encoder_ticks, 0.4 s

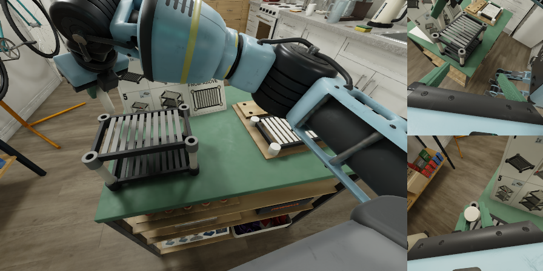R joints 128 2 -75 75 -112 74 39, 623 122 237, 52 37 -77, 58 -81 0, 21. L joints 72 62 3 124 -63 94 -17, 399 274 269, 22 -72 -66, -96 -29 -1, 110. Torso joints 336. Base. Head -17 46. Camera 214 -24 437, 66 -20 -72, -29 -96 0
3506,2066,1191,2900,769,2894,2491,21,2868,2752,2085,3459,1326,3117,1857,110,336,0,0,2048,1853,2572

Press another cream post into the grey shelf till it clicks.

3506,2026,1188,2831,769,2876,2464,0,2867,2752,2086,3459,1326,3117,1856,110,336,0,0,2048,1853,2572
